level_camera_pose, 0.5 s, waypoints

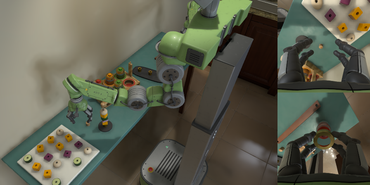R 418 998 1650, 0 100 1, 98 -1 21, 39, tips 19 -27 146, 18 28 146, -18 28 146, -18 -27 145. L -280 991 797, 0 100 0, -100 0 -8, 60, tips 19 38 147, 18 -38 147, -18 -38 146, -18 38 147. Base. Camera 1131, 2 70 71, 100 -3 0
R604749662500600501598499521039t500500500i500500500m500500500r500500500 L430748449500600500400500492060t500500500i500500500m500500500r500500500 B500500500

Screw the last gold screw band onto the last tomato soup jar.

R604759663501600500598499522024t499531486i502454475m502454476r502544477 Li500499500r500501500
